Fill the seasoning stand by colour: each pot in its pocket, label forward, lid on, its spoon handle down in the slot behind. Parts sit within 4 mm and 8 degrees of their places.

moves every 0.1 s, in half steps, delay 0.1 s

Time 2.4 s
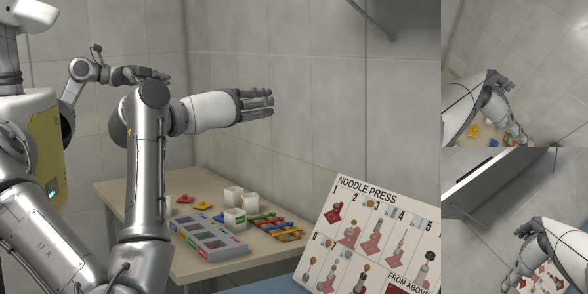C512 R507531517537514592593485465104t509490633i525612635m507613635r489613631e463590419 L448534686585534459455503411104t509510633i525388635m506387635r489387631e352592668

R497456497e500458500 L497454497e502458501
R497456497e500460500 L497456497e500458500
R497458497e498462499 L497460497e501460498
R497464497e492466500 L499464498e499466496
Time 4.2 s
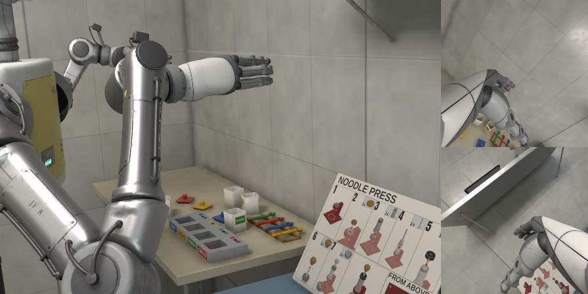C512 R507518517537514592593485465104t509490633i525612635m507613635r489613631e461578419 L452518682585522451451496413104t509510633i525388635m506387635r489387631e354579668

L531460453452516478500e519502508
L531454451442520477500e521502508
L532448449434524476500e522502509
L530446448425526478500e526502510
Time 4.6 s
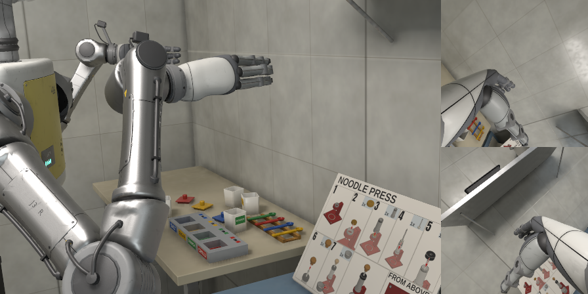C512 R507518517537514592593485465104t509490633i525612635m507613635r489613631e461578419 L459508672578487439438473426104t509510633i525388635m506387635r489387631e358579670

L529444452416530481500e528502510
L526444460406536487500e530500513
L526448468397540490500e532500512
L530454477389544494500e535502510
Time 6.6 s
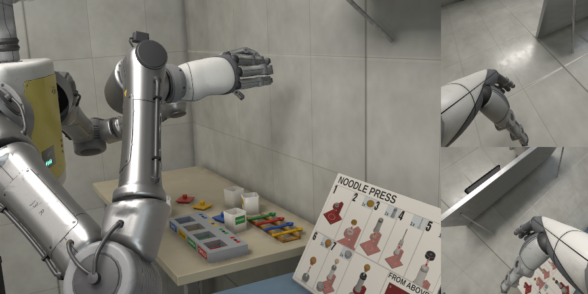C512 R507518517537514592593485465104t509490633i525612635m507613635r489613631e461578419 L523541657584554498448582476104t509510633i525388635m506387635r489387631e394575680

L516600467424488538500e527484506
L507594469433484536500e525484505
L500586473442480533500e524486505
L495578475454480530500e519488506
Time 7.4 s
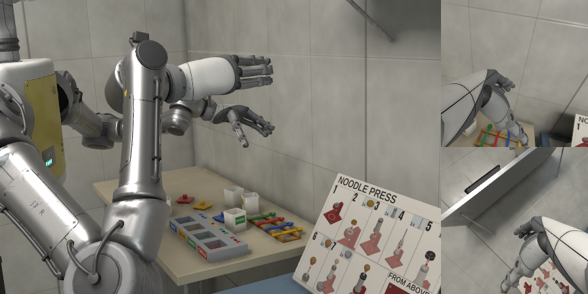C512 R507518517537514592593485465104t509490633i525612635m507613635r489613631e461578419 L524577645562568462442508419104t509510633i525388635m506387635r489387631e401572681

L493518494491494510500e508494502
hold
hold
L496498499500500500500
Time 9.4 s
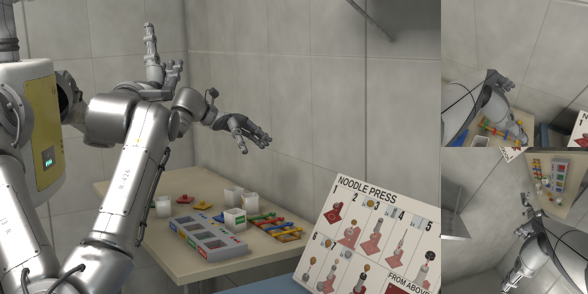C512 R475503516530417547500549587104t509490633i525612635m506613635r489613631e440588410 L523581644560569460445500417104t509510633i525388635m506387635r489387631e402571681

R568498418601444647500
R590528416604448650500
R602564417606456648500
R605600420609466647500e437520494
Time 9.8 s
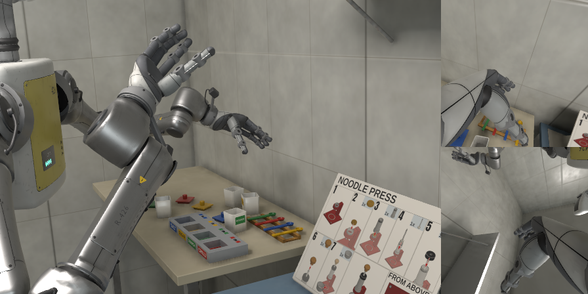C512 R496511498591465522462450578104t509490633i525612635m506613635r489613631e427592407 L523581644560569460445500417104t509510633i525388635m506387635r489387631e402571681

R596632428608476643500e440516493
R579656436604488635500e444512492
R560674447598500627500e448510493
R536682456590510618500e450504493
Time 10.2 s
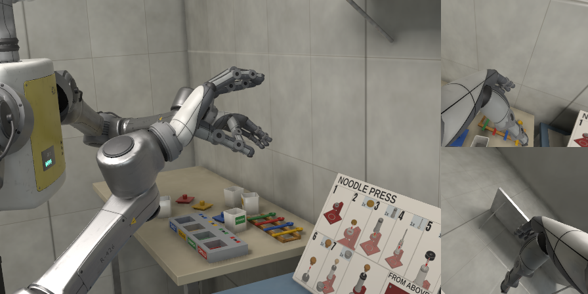C512 R514545485584539537536408515104t509490633i525612635m506613635r489613631e415595405 L523581644560569460445500417104t509510633i525388635m506387635r489387631e402571681

R511678464578518609500e454502493
R490666470567522599500e462500493
R476650476554526587500e469498493
R468630482541526573500e475496493
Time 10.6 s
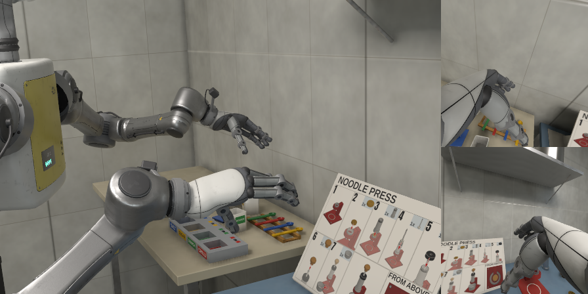C512 R512582480550565557587461468104t509490633i525612635m506613635r489613631e405595404 L523581644560569460445500417104t509510633i525388635m506387635r489387631e402571681

R467602486530522559500e483496495
R470576489520518544500e489496495
R477548493512512529500
R487522496504506514500
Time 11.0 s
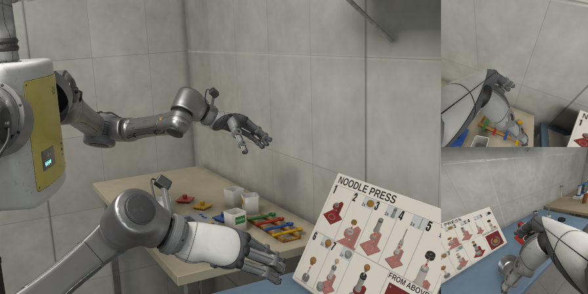C512 R506600478535569563588498453104t509490633i525612635m506613635r489613631e401595403 L523581644560570460445500417104t509510633i525388635m506387635r489387631e402571681

hold
hold
hold
hold
hold
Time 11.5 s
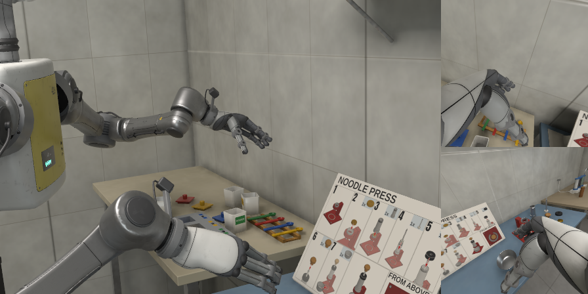C512 R505601478535569563588500452104t509490633i525612635m506613635r489613631e401595403 L523581644560569460445500417104t509510633i525388635m506387635r489387631e402571681

hold
R496498499
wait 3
L492504512500492500500t500497501i500503501m500503500r500503500
L488512528500484500500t501494501i500507501m500507500r500507500
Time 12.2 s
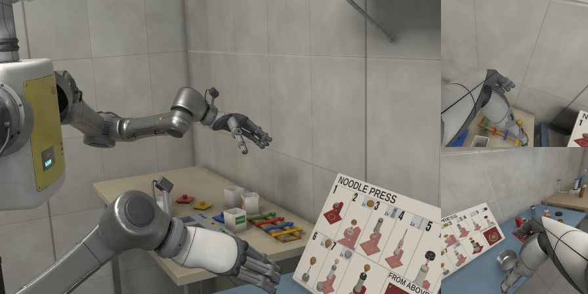C512 R505601478535570563588500452104t509490633i525612635m506613635r489613631e401595403 L523581644560569461445500416104t509510633i525388635m506387635r489387631e402572681

L483520545500476500500t501491500i500509500m500510500r500509500
L479524558501468498500t501496500i500503500m500505500r500505500e483524489
L477528564501464498500t500497499i500502499m500504500r500504500
L476530566500462500500t500497500i500502500
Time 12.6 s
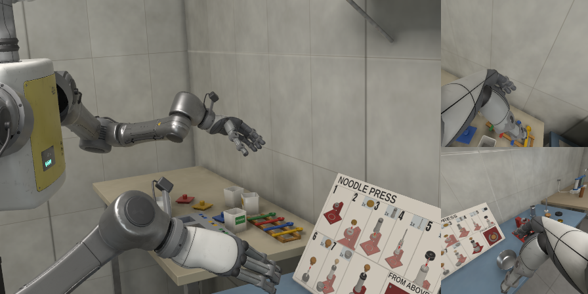C512 R505601478535570563588500452104t509490633i525612635m506613635r489613631e401595403 L519586655567569473463500407090t510502634i525395636m506396635r489395631e397577679

R499498498 L476534568500460500500t500486501i500508501m500504500
L476534566500460500500t500499500i500501500m500501500e492528483
L476534566502460501500e496524484
L478536567502462499500e501526482
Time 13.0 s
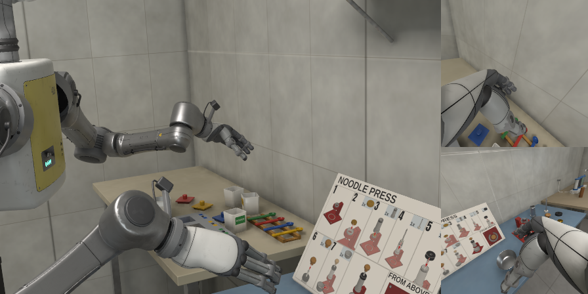C512 R505600477535570563588500452104t509490633i525612635m506613635r489613631e401594403 L515592669571569490487499401077t511494635i525401636m506399635r489397631e395582676

L478538567501462498500e504530480
L478540568500460500500e508530479
L478540568500460500500e512528481
L478542567502460501500e514526481
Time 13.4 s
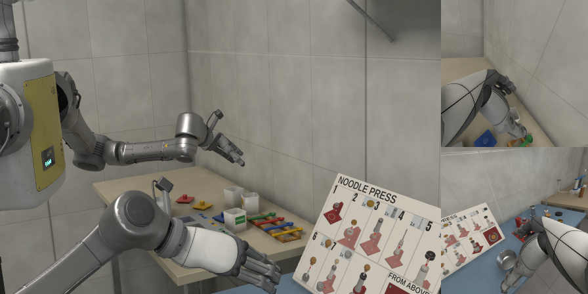C512 R505600477535570563588500452104t509490633i525612635m506613635r489613631e401594403 L510602686571569513518499402084t510499634i525398635m506399635r489397631e396589671

L478544567502462501500e518524480
L480544567501462498500e523522480
L480546567501460498500e527522479
L480546567502462501500e531520480
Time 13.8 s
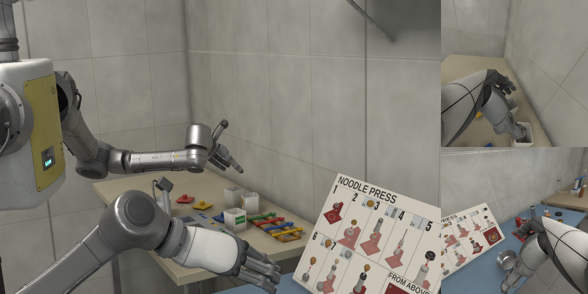C512 R505600477535570563588500452104t509490633i525612635m506613635r489613631e401594403 L506612702565569532545499411085t510499634i525398635m506399635r489397631e399593667

L482552559502466501500e531520480
L485554550500470500500e532528470
L491548531500482500500e525534464
L495536511500492500500
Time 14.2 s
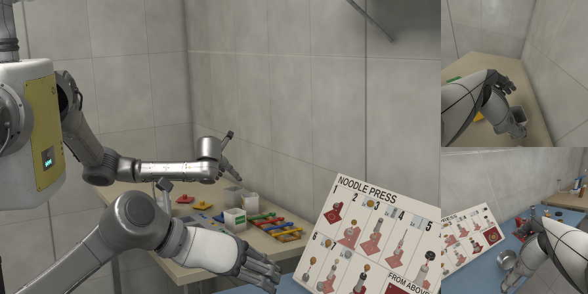C512 R505600478535570563588500452104t509490633i525612635m506613635r489613631e401594403 L502623715555569546564500424085t510499634i525398635m506399635r489397631e405599662

L498518501
hold
L499498498
hold
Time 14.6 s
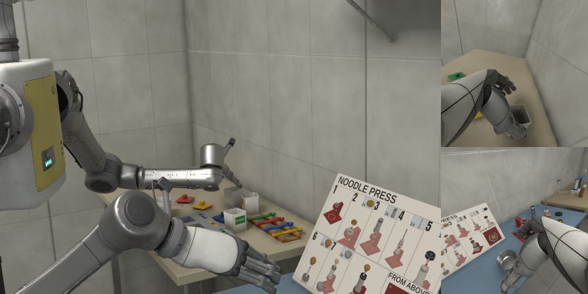C512 R505600477535570563588500452104t509490633i525612635m506613635r489613631e401594403 L502627715555569548566500425085t510499634i525398635m506399635r489397631e405600660

hold
L498498499
L496496499
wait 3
L506512502t501496500i500503500m500504500r500504500
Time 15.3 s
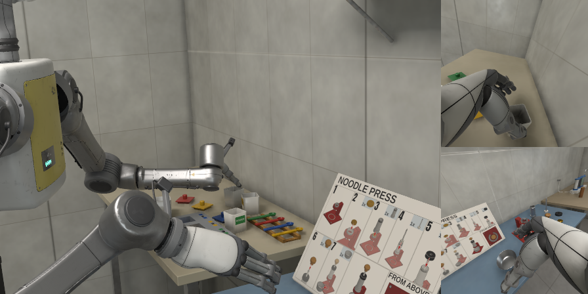C512 R505600477535570563588500452104t509490633i525612635m506613635r489613631e401594403 L501627715555569548566500425085t510499634i525398635m506399635r489397631e405600660

L513528506t501493500i500507500m500507500r500507500
L513538506502500499500t502490500i500510500m500510500r500510500
L510538503t502489500i500510500m500510500r500510500
L504532501t502489500i500510500m500511500r500511500
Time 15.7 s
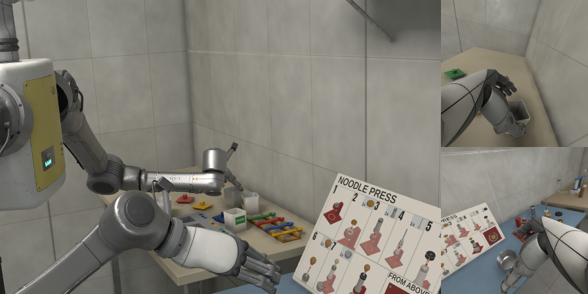C512 R505601477535570563588500452104t509490633i525612635m506613635r489613631e401594403 L504634717555568548566500425068t512491634i525407635m506407635r489406631e408602658

L500524500t502490500i500511500m500510500r500511500
L498512499t500491500i500505500m500502500r500505500
Lt502475495i499513498m500506498r500504500
L498500499t504459487i498522495m500511497r500506499
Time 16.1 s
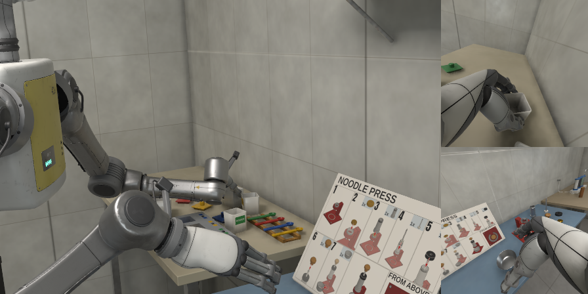C512 R505600477535570563588500452104t509490633i525612635m506613635r489613631e401594403 L505638717555568548566500425050t513483634i525416636m506416635r489416631e409603657

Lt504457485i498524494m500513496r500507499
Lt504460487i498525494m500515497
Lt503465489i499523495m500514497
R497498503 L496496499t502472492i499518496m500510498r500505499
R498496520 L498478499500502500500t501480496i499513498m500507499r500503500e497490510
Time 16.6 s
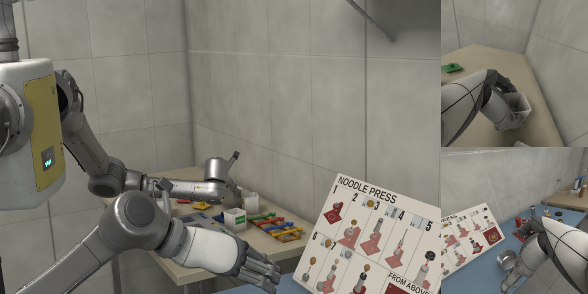C512 R505601477535569563588500452104t509490633i525612635m506613635r489613631e401594403 L505638717555568548566500425047t514480634i525417635m507417635r489417631e409603657

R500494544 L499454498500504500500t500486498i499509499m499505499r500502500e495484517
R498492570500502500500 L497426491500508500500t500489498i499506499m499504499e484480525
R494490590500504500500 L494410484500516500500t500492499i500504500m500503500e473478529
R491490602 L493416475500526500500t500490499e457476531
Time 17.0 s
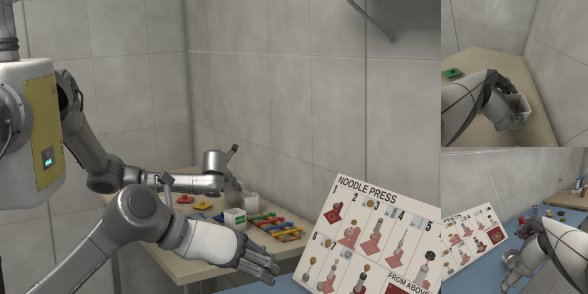C512 R505600486535570563587500452104t509490633i525612635m506613635r489613631e407600410 L504630716556568546563500423049t513482634i525417635m506417635r489417632e406600660

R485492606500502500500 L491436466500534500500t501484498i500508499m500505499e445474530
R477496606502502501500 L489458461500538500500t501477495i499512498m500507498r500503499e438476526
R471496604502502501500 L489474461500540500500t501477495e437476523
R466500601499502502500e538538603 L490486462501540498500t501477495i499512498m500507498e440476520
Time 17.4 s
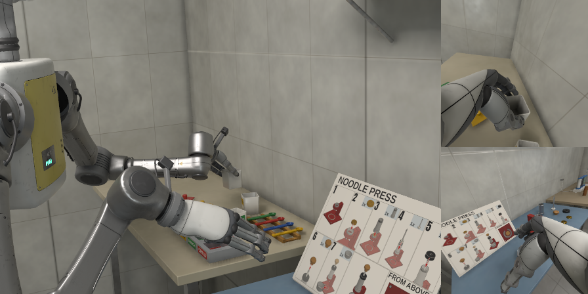C512 R502598512537569562586500449104t509490633i525612635m506613635r489613631e421615435 L503616708566569530541500409048t513481634i525417635m507417635r489417631e392594667

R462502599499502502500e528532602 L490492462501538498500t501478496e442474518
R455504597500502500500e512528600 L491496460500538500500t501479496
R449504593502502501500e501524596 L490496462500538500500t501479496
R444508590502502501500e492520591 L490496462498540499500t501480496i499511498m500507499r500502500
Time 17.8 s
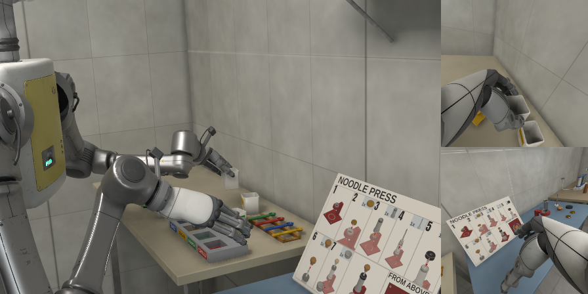C512 R493599533538570561585500447104t509490633i525612635m506613635r489613631e424621457 L502615699572569511514501401048t513481634i525417635m507417635r489417631e380588671

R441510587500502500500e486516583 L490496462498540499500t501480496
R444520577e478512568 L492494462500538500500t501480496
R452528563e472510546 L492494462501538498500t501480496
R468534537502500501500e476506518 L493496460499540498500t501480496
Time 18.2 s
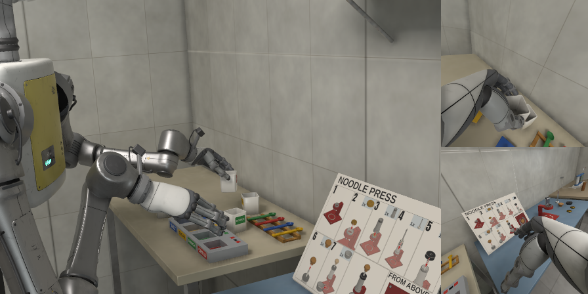C512 R481602551540570560584499445104t509490633i525612635m506613635r489613631e419624472 L501614691572569490486500401048t513481634i525417635m507417636r489417631e372580674

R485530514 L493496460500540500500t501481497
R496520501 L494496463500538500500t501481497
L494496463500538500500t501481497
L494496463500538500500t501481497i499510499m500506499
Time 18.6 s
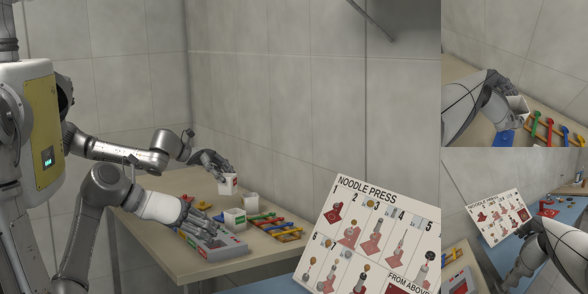C512 R479608555540569560583500445104t509490633i525612635m506613635r489613631e417625471 L500614683567568472461500408048t513482634i525417635m507417636r489417631e368573677

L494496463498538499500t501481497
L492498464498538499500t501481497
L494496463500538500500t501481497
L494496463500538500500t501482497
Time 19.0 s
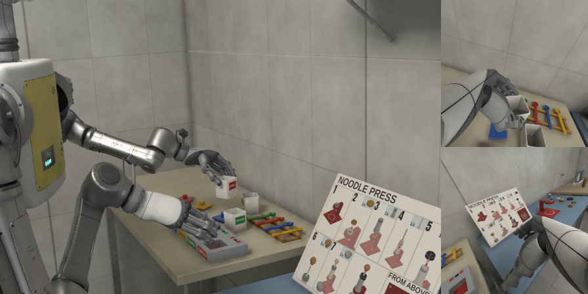C512 R479608555540569560584500445104t509490633i525612635m506613635r489613631e417625471 L498614673555568452434500425049t513482634i525417636m507417636r489417631e368559683

L494498463500538500500t501483497i499509498
L496498463500538500500t500483497
L497496462500538500500t500483497
L497496462500538500500t501482497
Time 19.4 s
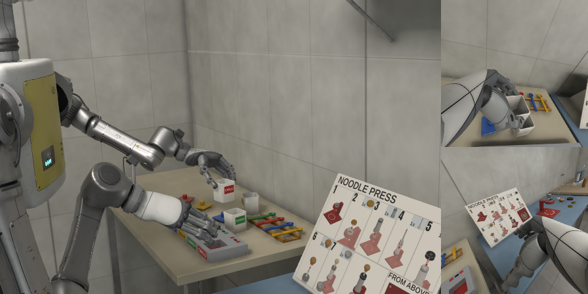C512 R479608555540569560584500445104t509490633i525612635m506613635r489613631e417625471 L497614665542568440418500443049t513482634i525417635m507417636r489417631e373550686

L497496462500538500500t501480496i499510499
L497496460500538500500t501480496i499511499
L497496462500538500500t501480496m500507498e556466508
L497496462500538500500t501480496e559470505
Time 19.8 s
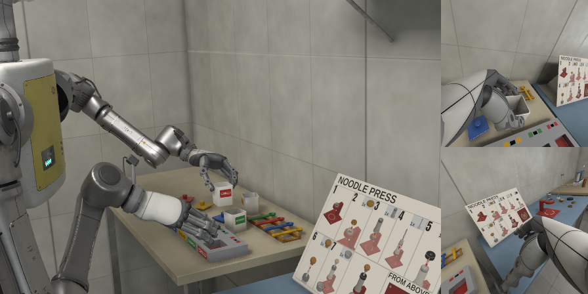C512 R479608555540569560584500445104t509490633i525612635m506613635r489613631e417625471 L496614656524568431405500468048t513481634i525417635m507417636r489417631e384539690

Re503498503 L495498461500538500500t501481496e560478503
L497496460500538500500t500481496i499510498e554490501
Re504504507 L497498460500538500500t500482497m499506499e552500499
L497496460500538500500t500481497e549506498
